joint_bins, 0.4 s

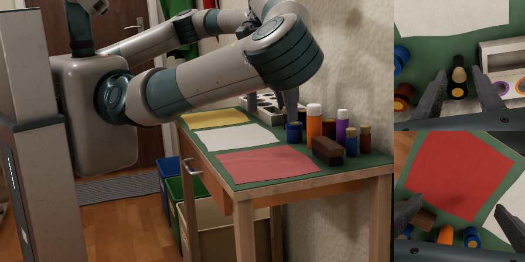R joints 154 74 -123 133 -59 101 -123, 353 -386 898, 0 0 -100, 0 100 0, 128. L joints 108 -11 -89 79 96 -87 69, 548 -233 848, 19 -7 -98, 36 93 0, 45. Torso joints 444. Base. Camera -380 -1206 1176, 51 81 -27, 83 -55 -9

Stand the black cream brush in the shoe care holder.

128 128 128 128 128 128 128 255 122 128 124 130 123 131 132 90 128 128 128 128
